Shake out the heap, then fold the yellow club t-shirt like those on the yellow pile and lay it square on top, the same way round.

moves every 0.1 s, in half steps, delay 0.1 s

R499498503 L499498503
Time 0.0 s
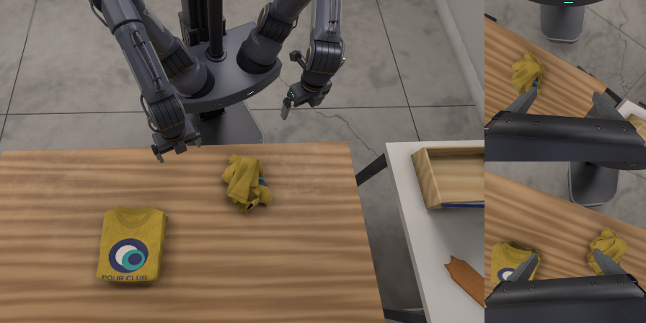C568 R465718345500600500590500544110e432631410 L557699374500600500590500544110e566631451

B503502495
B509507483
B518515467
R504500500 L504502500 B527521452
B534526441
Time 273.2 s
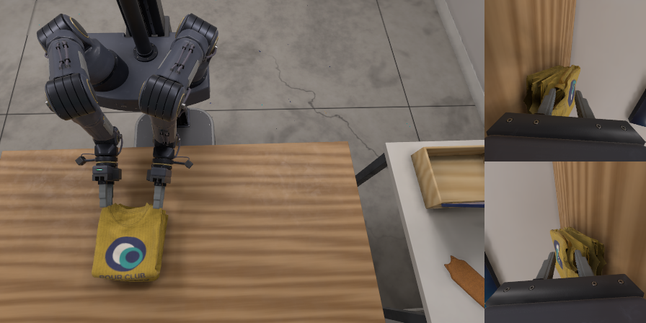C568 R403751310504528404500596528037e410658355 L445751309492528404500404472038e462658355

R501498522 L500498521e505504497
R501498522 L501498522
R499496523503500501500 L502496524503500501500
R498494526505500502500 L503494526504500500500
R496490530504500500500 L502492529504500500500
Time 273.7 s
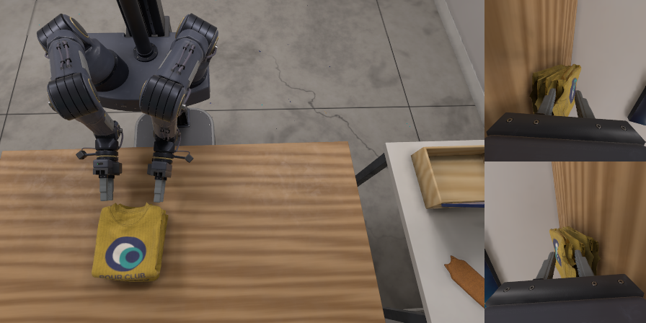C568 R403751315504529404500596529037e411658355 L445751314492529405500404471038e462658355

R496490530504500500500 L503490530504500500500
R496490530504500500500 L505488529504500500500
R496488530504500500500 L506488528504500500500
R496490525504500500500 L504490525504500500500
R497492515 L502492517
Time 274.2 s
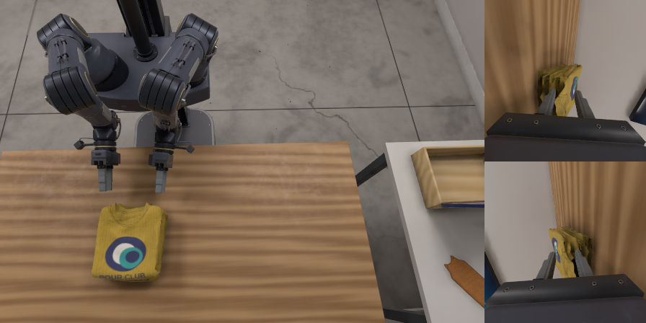C568 R402748323504534406500594534037e410655357 L446748322492533406500406466038e462654357

R498496508
R500498504
hold
hold
R497492504502500499505 L506492506503500501505
R493482508504500500517 L510482510505500502517
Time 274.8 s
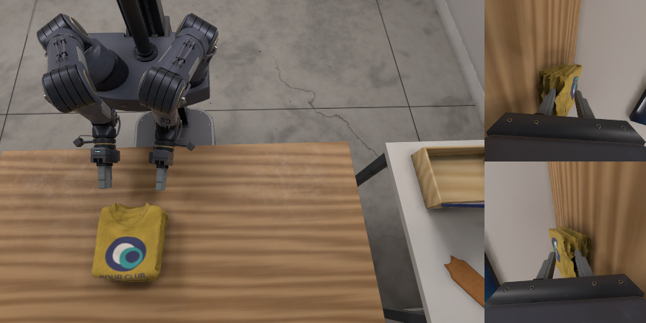C568 R402748324504534406500594534037e410653357 L446748323492534406500406466038e462653357

R490466515509500500500e484444525 L520466516509500500500
R485454519512500500530 L527454520512500500525
R484446520514500501500 L530446522513500500500
R482442521516500500523 L533442523515500499513
R483442523516500500500 L534442525516500500500
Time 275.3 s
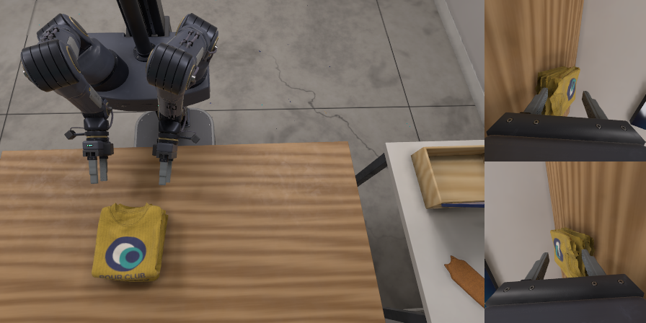C568 R399739327504542409499591542068e404638364 L452739327492542410500409458068e470638365

R483444523514500501513 L533444523516500500513
R482444521513500500500 L533444523515500499500
R480442522515502499513 L533442523515500499512
R481444524516502500500e422434616 L531444524514500501500
R485450522513500500504e428452610 L530450522514500501504
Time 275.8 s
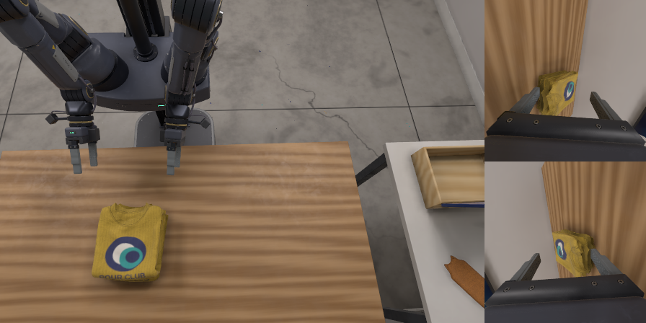C568 R394723333504555416500584555106e383614387 L461723333492555417500416445105e486616390

R490462515511500499500 L523462517511500499500
R492476511507500501500 L513476511506500499500
L506488503
R499496503
hold
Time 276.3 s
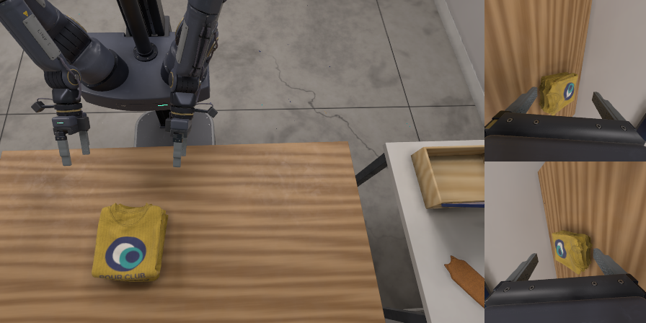C568 R391715337504562421499579562110e370607406 L466715337492561421500421438109e494609409

hold
L499498503
hold
hold
hold
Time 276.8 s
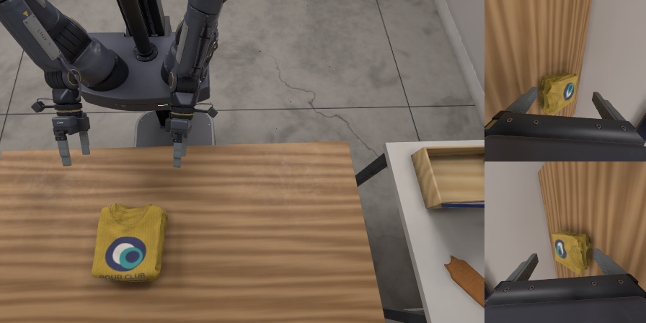C568 R391715336504562421499579562110e370607406 L466715336492561421500421438109e494609409

hold
hold
hold
hold
hold
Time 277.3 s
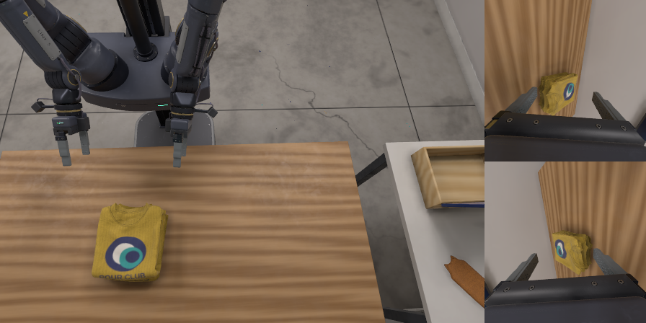C568 R391715336504562421499579562110e370607406 L466715336492561421500421438109e494609409

done
